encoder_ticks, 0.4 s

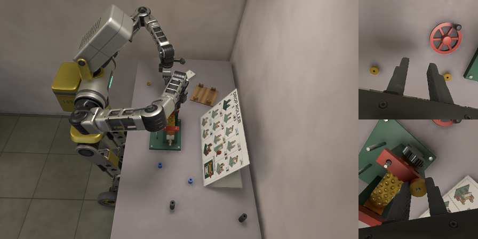R joints 108 10 -106 90 109 -78 111, 421 13 171, -1 0 -100, 58 81 0, 24. L joints 108 59 -108 124 -83 83 65, 360 221 152, 0 0 -100, 2 -100 0, 29. Torso joints 442. Base. Camera 393 -799 1166, 4 59 -80, 100 2 6
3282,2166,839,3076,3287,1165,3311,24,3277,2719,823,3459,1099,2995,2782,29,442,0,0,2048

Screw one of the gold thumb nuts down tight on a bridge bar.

3284,2166,838,3076,3288,1166,3326,36,3277,2719,823,3459,1099,2995,2782,29,442,0,0,2048
